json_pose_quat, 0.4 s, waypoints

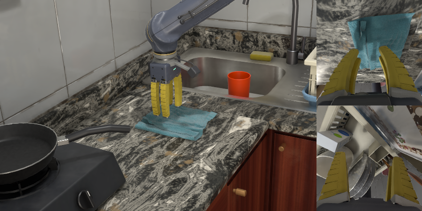R 639 0 1133, 0 0 -100, -3 -100 0, 110. L 492 718 973, 0 0 -100, 81 -59 0, 53. Camera -749 882 1575, 90 -10 -43, -14 -99 -6
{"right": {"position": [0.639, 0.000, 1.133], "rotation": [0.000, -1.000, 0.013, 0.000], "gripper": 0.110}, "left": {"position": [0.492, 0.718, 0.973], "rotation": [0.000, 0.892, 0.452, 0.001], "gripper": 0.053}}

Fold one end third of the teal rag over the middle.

{"left": {"position": [0.495, 0.721, 0.975], "rotation": [0.000, 0.892, 0.452, 0.003], "gripper": 0.052}}
